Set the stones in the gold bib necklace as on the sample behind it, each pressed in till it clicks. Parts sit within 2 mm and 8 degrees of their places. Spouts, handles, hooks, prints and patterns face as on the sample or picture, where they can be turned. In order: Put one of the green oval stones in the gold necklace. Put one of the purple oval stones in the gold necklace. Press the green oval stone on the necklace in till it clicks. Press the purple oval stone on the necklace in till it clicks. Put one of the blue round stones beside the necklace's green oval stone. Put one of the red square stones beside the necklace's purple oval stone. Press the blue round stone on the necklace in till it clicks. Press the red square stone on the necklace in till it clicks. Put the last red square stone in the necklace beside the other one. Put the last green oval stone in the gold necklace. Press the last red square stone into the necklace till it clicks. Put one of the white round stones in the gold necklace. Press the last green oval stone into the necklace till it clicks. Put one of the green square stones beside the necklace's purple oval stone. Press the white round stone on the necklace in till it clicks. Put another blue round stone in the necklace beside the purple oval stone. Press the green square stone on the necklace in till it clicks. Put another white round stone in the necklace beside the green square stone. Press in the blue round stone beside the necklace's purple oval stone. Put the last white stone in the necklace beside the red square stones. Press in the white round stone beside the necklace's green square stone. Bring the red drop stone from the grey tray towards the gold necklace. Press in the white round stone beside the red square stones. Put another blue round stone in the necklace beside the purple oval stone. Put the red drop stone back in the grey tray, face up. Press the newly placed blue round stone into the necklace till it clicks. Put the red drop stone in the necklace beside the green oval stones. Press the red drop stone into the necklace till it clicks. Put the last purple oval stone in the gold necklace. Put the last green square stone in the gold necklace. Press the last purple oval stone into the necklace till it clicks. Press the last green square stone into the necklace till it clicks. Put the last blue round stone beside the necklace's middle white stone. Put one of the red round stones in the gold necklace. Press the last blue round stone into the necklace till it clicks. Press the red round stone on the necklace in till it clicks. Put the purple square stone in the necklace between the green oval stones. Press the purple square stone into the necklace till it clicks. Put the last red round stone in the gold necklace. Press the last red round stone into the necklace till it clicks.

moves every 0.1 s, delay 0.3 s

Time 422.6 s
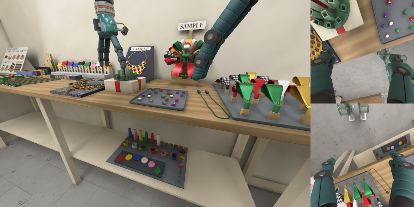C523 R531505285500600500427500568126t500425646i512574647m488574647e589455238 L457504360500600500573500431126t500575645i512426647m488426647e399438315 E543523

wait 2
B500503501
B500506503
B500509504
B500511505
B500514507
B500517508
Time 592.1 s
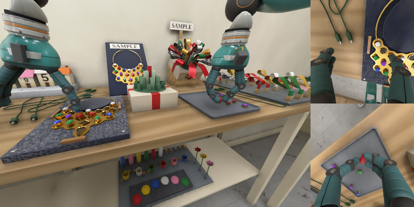C523 R548528331500600500402500521010t500485646i512511646m488514647e613463293 L428525310481598496593520530126t500575645i512426647m488426647e392450260 E484523

R449498481500490501500 L499474492
R450499480500490501500e461506520 L495472486
R450500480500489500500 L491480479
R449501481500489500500 L486490470t500501499
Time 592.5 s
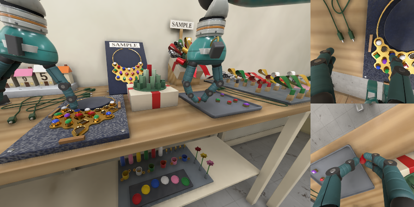C523 R527526322500600500400500507010t500485646i512511646m488513647e602466301 L428521308478597493593523529126t500575646i512426647m488426647e392448259 E484523

R449502481499489500500 L482497463
R450500481500489500500 L482499462
R450500480500489501500 L483500465
R450501480500489501500 L486500471
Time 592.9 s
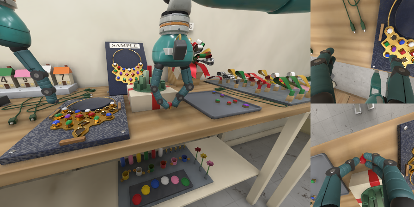C523 R505527314500600500400500491010t500485646i512511646m488513647e583470310 L423514298475597493592526529126t500575646i512426647m488426647e388443252 E484523

R450501481500490500500e448499501 L490500477
R451500481500490500500 L493500484
R453500482500491501500 L495501491
R460502484500492501500 L498501496
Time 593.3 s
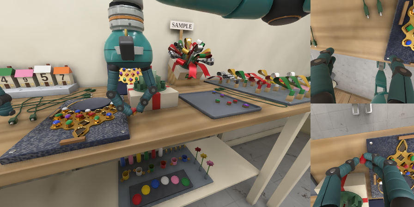C523 R483526305500600500403500475010t500485646i512511646m488513647e561473314 L417514283475597493592526529126t500576645i512426647m488426647e379442239 E484523

R469503488500493500500
R479503492500495500500
R488503495500496501500
R495502498
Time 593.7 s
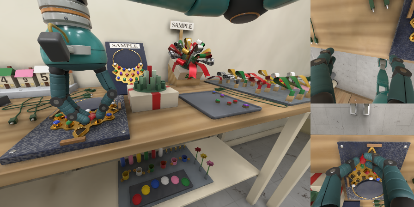C523 R466527298500600500407500463010t500485646i512511646m488513647e540473311 L415514280475597492592526529126t500576645i512426647m488426647e377442235 E484523

R499502500
hold
hold
hold
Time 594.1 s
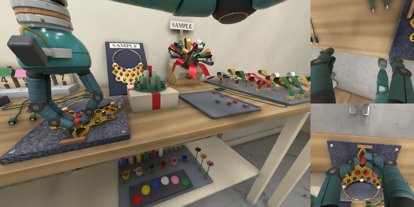C523 R460528296500600500409500458010t500485646i512511646m488513647e534473310 L415514280475597492592526529126t500576645i512426647m488426647e377442235 E484523

R501503499500501500500
R501506499500502500500
R500507500
R500506500
R500505500
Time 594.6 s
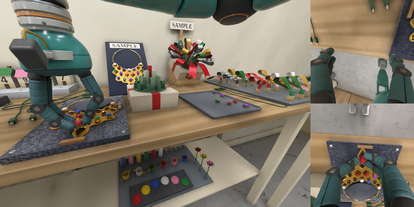C523 R460529295500600500409500459010t500485646i512511646m488513647e534474310 L415514280475597492592526529126t500576645i512426647m488426647e377442235 E484523

R500504500
hold
hold
hold
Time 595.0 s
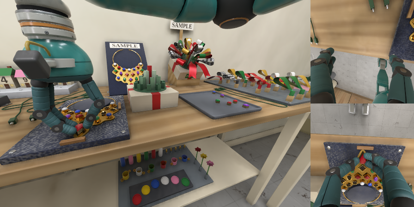C523 R460531295500600500409500459010t500485646i512511646m488513647e534475309 L415514280475597492592526529126t500576645i512426647m488426647e377442235 E484523

Rt500501500i500499500m500499500
Rt500501500i500499500m500499500
Rt500498500i500502500m500502500
Rt500497500i500503500m500503500
Rt500497500i500504500m500503500
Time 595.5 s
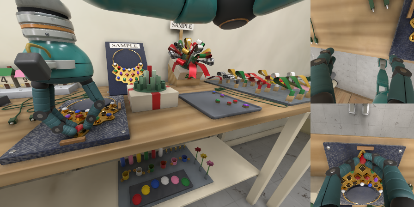C523 R460532295500600500409500459011t500485646i512511646m488514647e534475309 L415514280475597492592526529126t500576645i512426647m488426647e377442235 E484523

Ri500504500
hold
hold
R502497501 L504500501
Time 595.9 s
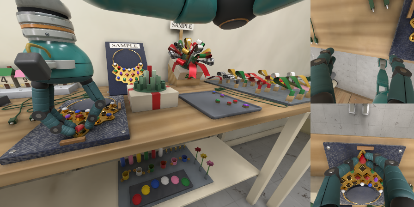C523 R460532295500600500409500459016t500482646i512514646m488516647e534475309 L415514280475597492592526529126t500576645i512426647m488426647e377442235 E484523

R504490502 L510500503
R515487507500501500500 L521500507e510496517
R532490514500503499500 L533500511e519497529
R545494520500504499500 L540501513e524498534
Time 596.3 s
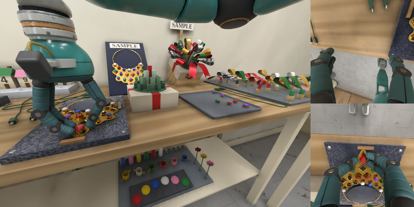C523 R460531296500600500409500459018t500482646i512516646m488517647e534475310 L416514280475597492592526529126t500576645i512426647m488426647e377442235 E484523

R549496523500504500500e550494507 L542501514
R549498523500503500500 L538504511
R549498522500503500500 L530506509
R549499523499504500500 L520509506500500499500
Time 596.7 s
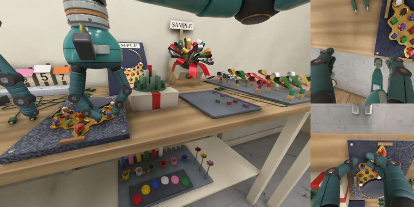C523 R475526303500600500407500463018t500482646i512516646m488517647e546473313 L430514285475596492592526529126t500576645i512426647m488426647e384440246 E484523

R549498524500504500500 L510508504
R549499524500503499500 L504506502
R549499523500503499500 L501504500
R548499524500504500500
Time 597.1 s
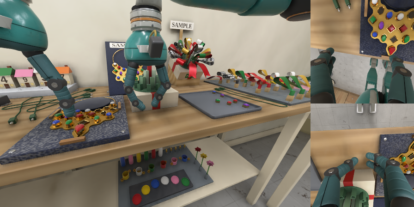C523 R497525313499600500405499469018t500482646i512516646m488517647e569471313 L442517289475597492592526529126t500576645i512426647m488426647e394442257 E484523

R548499526500504500500e538490484
R547499528500504499500e534489484
R546499529500505499500
R545501530500506500500
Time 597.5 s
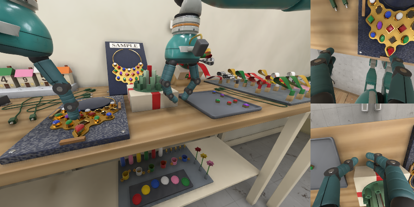C523 R518525323499600500403499474018t500482646i512516646m488517647e589469308 L442518289475597492592526529126t500576645i512426647m488426647e394443258 E484523

R544500533500506500500
R543503533500507500500
R541503534501507500500
R541504534501507499500
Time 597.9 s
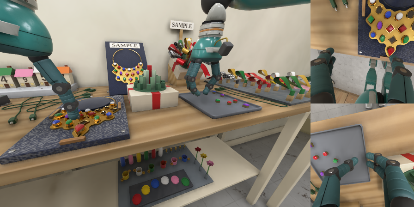C523 R538525337500600500402500482018t500482646i512516646m488517647e602466301 L442518289475597492592526529126t500576645i512426647m488426647e394443258 E484523

R540505534500507499500
R536507530500506500500e500500500
R529508525501505500500
R521508517501504499500
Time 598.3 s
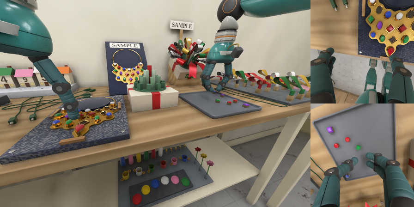C523 R556526352500600500400500492018t500482646i512516646m488517647e607465297 L442518289475597492592526529126t500576645i512426647m488426647e394443258 E484523

R511509509
R504507505
R501504502
hold
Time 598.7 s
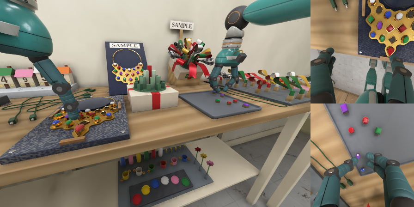C523 R567529361500600500400500499018t500482646i512516646m488517647e607466298 L442518289475597492592526529126t500576645i512426647m488426647e394443258 E484523

hold
hold
hold
R500502500500502500500t500498499i500503500m500502499
R500504499500504500500
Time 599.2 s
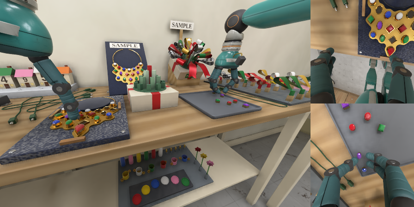C523 R568531362500600500400500499018t500482646i512516646m488517647e606467298 L442518289475597492592526529126t500576645i512426647m488426647e394443258 E484523

R498504499500503500500i500502500
R496502499m500501500
R494501498
R494500498
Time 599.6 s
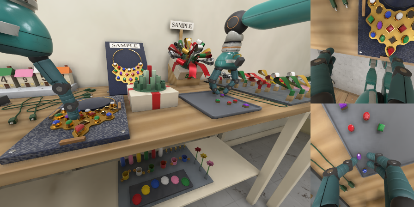C523 R568533362500600500400500502021t500480645i512519646m488518646e607468298 L442518289475597492592526529126t500576645i512426647m488426647e394443258 E484523

R494500498
R493500498
R493500498
R493500498
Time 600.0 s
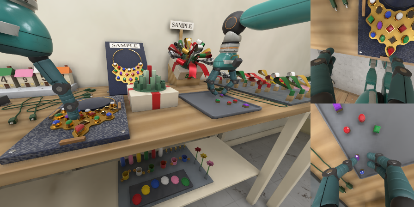C523 R566533361500600500400500503022t500480645i512519646m488519646e606468298 L442518289475597492592526529126t500576645i512426647m488426647e394443258 E484523

R494500498
hold
R503498499
R509497498
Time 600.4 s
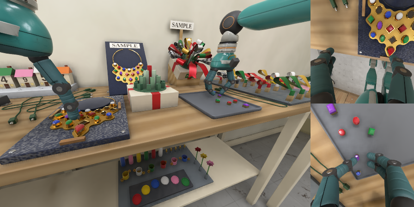C523 R563533360500600500400500503022t500480645i512519646m488519646e605468299 L442518289475597492592526529126t500576645i512426647m488426647e394443258 E484523

R511498498
R509499498
hold
R501500500
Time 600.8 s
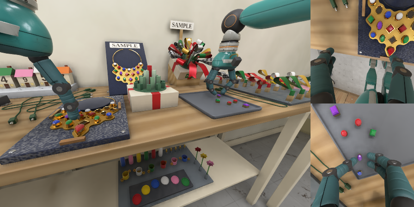C523 R564532360500600500400500503022t500480645i512519646m488519646e606468298 L442518289475597492592526529126t500576645i512426647m488426647e394443258 E484523

hold
hold
hold
R501502500500499500500
R502505501500497500500
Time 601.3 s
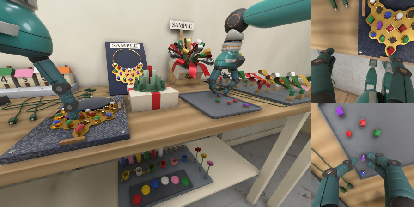C523 R566532359500600500400500503022t500480645i512519646m488519646e608467297 L442518289475597492592526529126t500576645i512426647m488426647e394443258 E484523

R502507501
R500507500
R500506500
R500505500
hold
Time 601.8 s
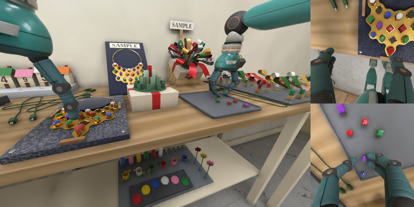C523 R567534359500600500400500500022t500480645i512519646m488519646e608468297 L442518289475597492592526529126t500576645i512426647m488426647e394443258 E484523

hold
Rt500503500i500497500m500497500 L499503502
R500500499t500504500i500496500m500496500 L498505503
L498507502
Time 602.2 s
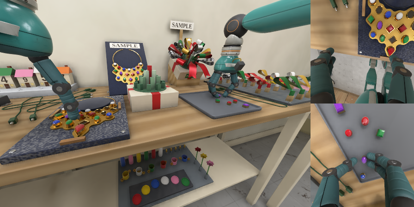C523 R567535359500600500400500500022t500480645i512519646m488519646e608469297 L442518289475597492592526529126t500576645i512426647m488426647e394443258 E484523

R501501500t500504500i500496500m500496500 L499508501
Rt500504500i500496500m500496500 L500509500
Ri500496500m500496500 L500509500
Rt500504500i500496500m500496500 L500506500
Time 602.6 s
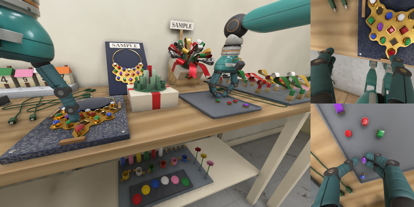C523 R567535359500600500400500500015t500483645i512515646m488515646e608469297 L442520290475597492592526529126t500576645i512426647m488426647e394444258 E484523

Ri500496500m500496500 L500504500
Rt500504500i500496500m500496500 Lt500499501
Rt500501500i500501500m500499500
Ri500499499m500499499
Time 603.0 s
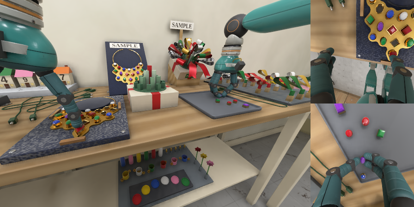C523 R567535359500600500400500500007t500487645i512511646m488511646e608469297 L442523290476597492592526529126t500576645i512426647m488426647e394446259 E484523

Rt500501499
R499500500t500502499i500497499m500498499 L499504500t500498500
R499492499i500498500 L498513499
R495483498 L496523499
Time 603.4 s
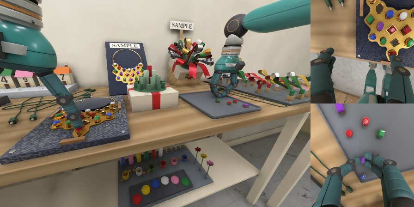C523 R567535359500600500400500500006t500488645i512511646m488511647e608469297 L442523290476597493592525529126t500576645i512426647m488426647e394446259 E484523

R481477492500497500500 L495522498t500498501
R466478485500495500500e495490504 L496518498t500498502
R457482481500494500500e492492506 L498509499t500497503
R454486479499494500500e487496509 L499499500t500496503
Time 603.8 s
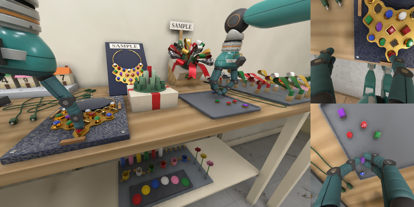C523 R566532359500600500400500500006t500488645i512510647m488510646e608468297 L442525290479598495593522529126t500576644i512426647m488426647e392448258 E484523

R452488478499493501500e484498511 L498486500
R451488476500493501500 L495474501t500496502
R451489475500494500500 L484472505t500499500
R451490475500494500500 L472479509t500501499
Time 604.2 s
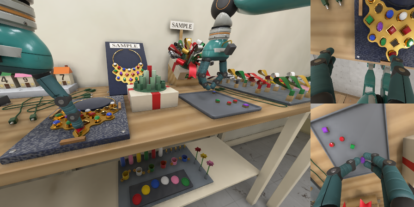C523 R547523349501600500400501490006t500488645i512510647m488510646e604465300 L441524290480598494593521529126t500576646i512426647m488426647e391447257 E484523

R450494476499494500500 L461490512
R451496476499493500500 L455497515500500501500t500502499e484497481
R451498477500493500500 L458500513
R450498477500494501500e461500512 L466500511
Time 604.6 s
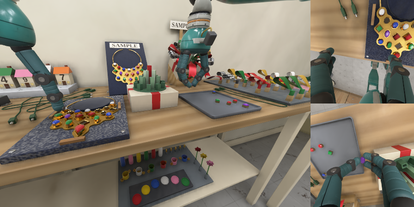C523 R525519338500600500402500480006t500488645i512510647m488510646e595465305 L433514292476597493592525529126t500574646i512426647m488426647e390442254 E484523

R449500478499494501500 L476501507
R449501480500494500500 L485501504
R449505481500495500500 L493501502
R449506483500495501500
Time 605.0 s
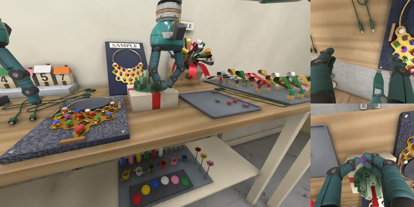C523 R504517328500600500404500471006t500488645i512510647m488510646e579466311 L416514297476597492592525529126t500575646i512426647m488426647e384442247 E484523

R450510485500495501500
R452513488500495500500
R459515491500496500500e461504495
R469515493500497500500
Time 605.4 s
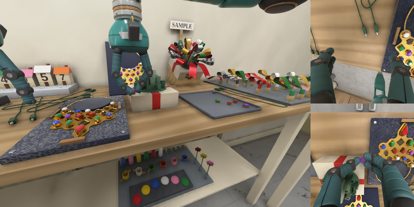C523 R481519319500600500407500463006t500488645i512510647m488510646e558468314 L413514298476597492592526529126t500575646i512426647m488426647e383443245 E484523

R482513496
R491510498500499501500
R497507500
hold
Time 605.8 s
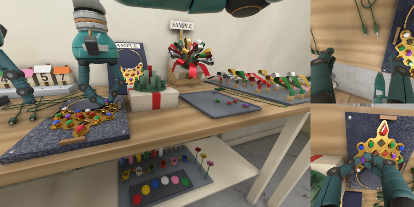C523 R465526315501600500409501458006t500488645i512510647m488510646e541470312 L413514298475597492592526529126t500575646i512426647m488426647e383443245 E484523

hold
L500500500
hold
hold
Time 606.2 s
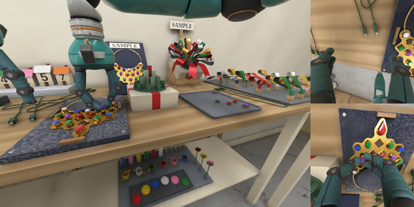C523 R464528315500600500409500458006t500488645i512510647m488510646e538472311 L413514298475597492592526529126t500575646i512426647m488426647e383443245 E484523

R501503499500499500500
R501506499500498500500
R500507499
R500506500
R500505500
R500503500
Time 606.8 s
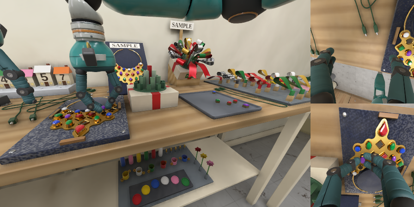C523 R464529315500600500410500456006t500488645i512510647m488510646e539472311 L413514298475597492592526529126t500575646i512426647m488426647e383443245 E484523

R500502500i500497499m500499500
hold
hold
hold
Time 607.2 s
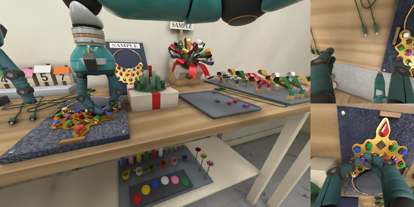C523 R464531315500600500410500456006t500488645i512510647m488510646e539474311 L413514298475597492592526529126t500575646i512426647m488426647e383443245 E484523

Rt500501500i500499500m500499500
Rt500499500i500501500m500499500
Rt500498500i500502500m500502500
Rt500497500i500503500m500503500
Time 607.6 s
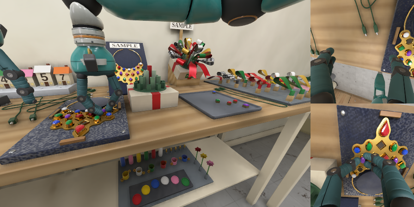C523 R464531315500600500410500456006t500488645i512510647m488511647e539474311 L413514298475597492592526529126t500575646i512426647m488426647e383443245 E484523

Rt500497500i500503500m500504500
Rt500499500m500503500
Rt500499500
Rm500502500
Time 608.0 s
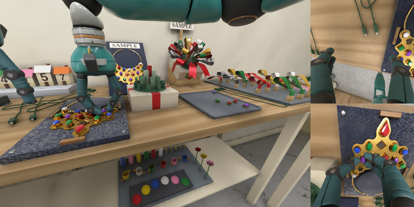C523 R464531315500600500410500456009t500486645i512512647m488512647e539474311 L413514298475597492592526529126t500575646i512426647m488426647e383443245 E484523

R501496500 L504500502
R504489500500501500500m500502500 L512500504
R515487499500505500500i500501500 L525500508
R533491498500510500500 L538500512
R547495500500514500500t500499500 L546501515
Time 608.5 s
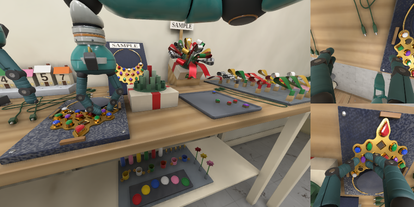C523 R464530315500600500410500456013t500485645i512514647m488515647e539473311 L415514299476597492592526529126t500575646i512426647m488426647e383443246 E484523

R552496503500517500500m500499500 L548501516
R552497505500519500500e551495500 L543503514
R552497508499521500500 L535506510
R551497510499522500500 L525508507
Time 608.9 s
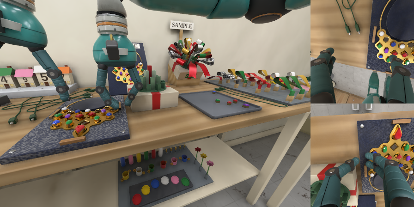C523 R477526315500600500405500469014t500485645i512515647m488516646e552472313 L429514303475597492592526529126t500575646i512426647m488426647e392444256 E484523

R551497512500522499500 L514509504
R551497514500523499500 L505507502
R550497515499524500500 L501504501
R550499517499524500500
